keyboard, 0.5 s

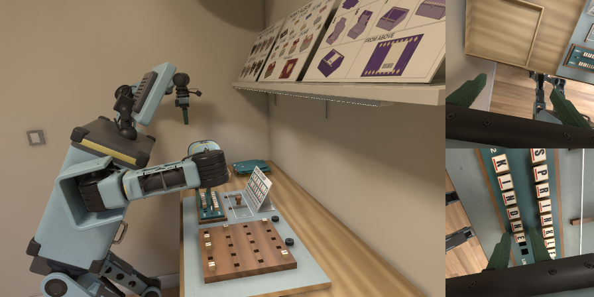R -116 492 1088, 0 100 0, 99 0 15, 32. L -208 203 1472, 0 100 0, 16 0 -99, 110. Base. Camera 554, -2 24 97, 100 8 0

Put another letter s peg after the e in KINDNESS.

R> d2 r40 s25
